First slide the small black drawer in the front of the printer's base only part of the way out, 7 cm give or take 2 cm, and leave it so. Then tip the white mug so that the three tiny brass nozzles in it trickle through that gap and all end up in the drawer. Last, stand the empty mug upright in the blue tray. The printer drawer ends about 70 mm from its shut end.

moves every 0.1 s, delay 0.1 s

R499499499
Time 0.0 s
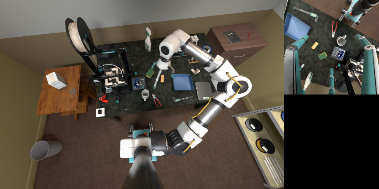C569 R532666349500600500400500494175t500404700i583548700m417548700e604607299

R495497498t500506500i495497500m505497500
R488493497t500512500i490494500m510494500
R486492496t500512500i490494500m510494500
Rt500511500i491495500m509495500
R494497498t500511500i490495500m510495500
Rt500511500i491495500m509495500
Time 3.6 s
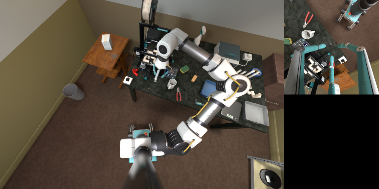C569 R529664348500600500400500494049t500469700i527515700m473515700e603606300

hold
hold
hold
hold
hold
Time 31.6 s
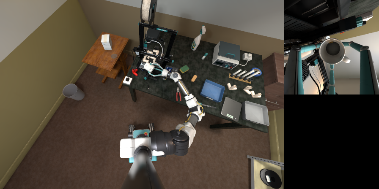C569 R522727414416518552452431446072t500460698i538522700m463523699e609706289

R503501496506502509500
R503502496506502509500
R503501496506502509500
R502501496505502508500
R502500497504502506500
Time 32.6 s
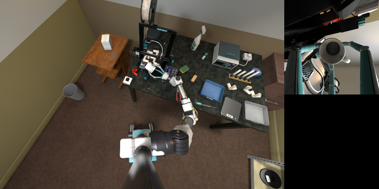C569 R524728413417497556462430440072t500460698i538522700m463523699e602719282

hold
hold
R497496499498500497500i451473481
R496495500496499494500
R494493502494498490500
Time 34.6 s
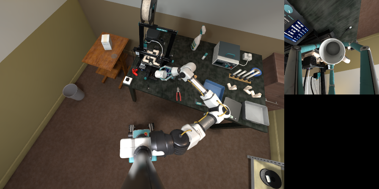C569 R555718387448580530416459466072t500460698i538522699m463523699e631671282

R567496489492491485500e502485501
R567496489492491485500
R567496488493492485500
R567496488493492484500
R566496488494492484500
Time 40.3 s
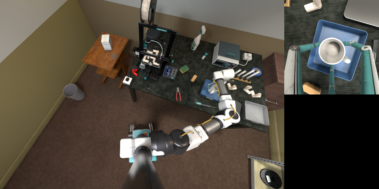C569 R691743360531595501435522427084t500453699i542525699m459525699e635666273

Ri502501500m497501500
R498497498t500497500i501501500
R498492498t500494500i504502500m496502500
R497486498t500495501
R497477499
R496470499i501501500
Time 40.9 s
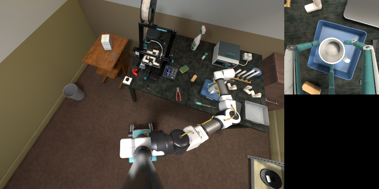C569 R691741360531595501435522427100t500443699i549528699m451528699e635665272

R495463499
R494458499
R494458499
R495461498
R496470498
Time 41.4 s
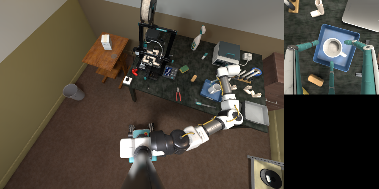C569 R690728360531595501435522427101t500443700i549529699m451529699e636662271

R497477498
R497486498
hold
hold
hold
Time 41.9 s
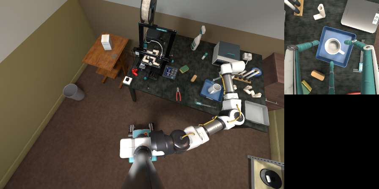C569 R689720360531595501435522427101t500443700i549529699m451529699e636660271

hold
hold
hold
hold
hold
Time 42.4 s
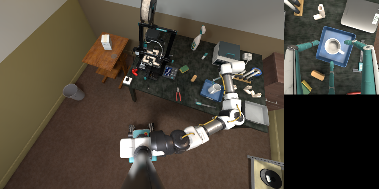C569 R689719360531595501435522427101t500443700i549529699m451529699e636660271

hold
hold
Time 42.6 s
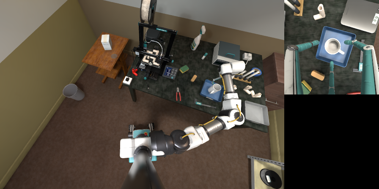C569 R689719360531595501435522427101t500443700i549529699m451529699e636660271

hold
hold
hold
hold
hold
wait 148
done
